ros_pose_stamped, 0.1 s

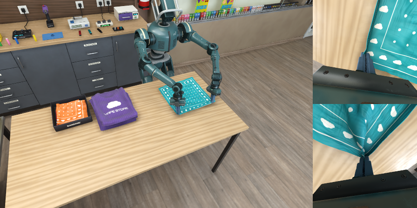R 668 -165 29, 32 -1 -95, 61 76 20, 3. L 669 161 29, 31 -11 -95, -95 -1 -31, 2. Base. Camera 1437 -784 1102, -61 34 -72, 43 90 6
right_pose: {position: {x: 0.6678, y: -0.1653, z: 0.0288}, orientation: {x: 0.340, y: 0.926, z: 0.051, w: 0.156}}
right_gripper: {position: 0.0025}
left_pose: {position: {x: 0.6688, y: 0.1609, z: 0.0290}, orientation: {x: -0.695, y: 0.700, z: -0.148, w: 0.073}}
left_gripper: {position: 0.0019}
base: {forward: 0.0000, left: 0.0000, turn_left: 0.000}

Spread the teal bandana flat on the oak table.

right_pose: {position: {x: 0.6740, y: -0.1654, z: 0.0228}, orientation: {x: 0.339, y: 0.925, z: 0.053, w: 0.164}}
right_gripper: {position: 0.0000}
left_pose: {position: {x: 0.6749, y: 0.1607, z: 0.0219}, orientation: {x: -0.696, y: 0.696, z: -0.156, w: 0.083}}
left_gripper: {position: 0.0009}
base: {forward: 0.0000, left: 0.0001, turn_left: 0.000}
